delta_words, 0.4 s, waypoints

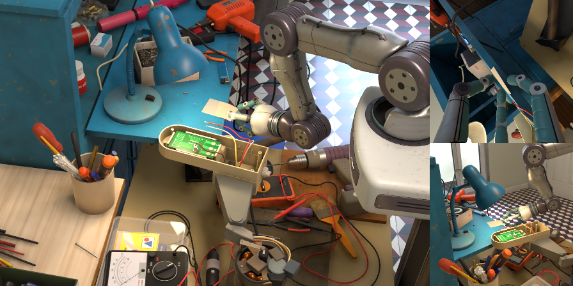R 97 1099 1272, -64 40 65, -47 46 -75, 23, tips 0 -19 123, 15 9 122, -15 9 122. Camera 1103, 3 68 73, 100 -4 0

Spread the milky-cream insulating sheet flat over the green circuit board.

R left 7 down 2 away 8 tipaway 0 close 10t500506499i496498500m504498500
